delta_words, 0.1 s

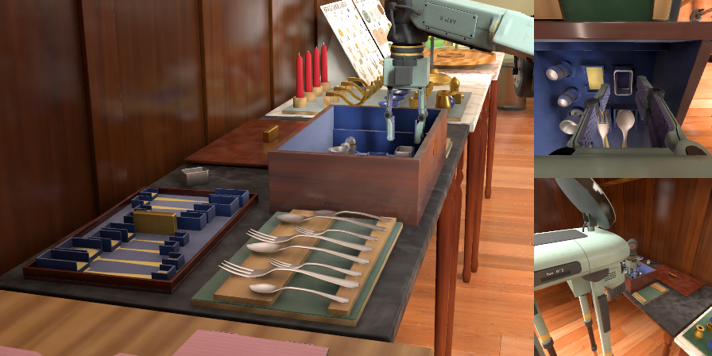R 266 341 1478, 0 100 0, 95 0 -32, 42. Base. Camera 1197, -1 28 96, 100 2 0

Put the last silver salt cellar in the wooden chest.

R up 49 tipaway 0
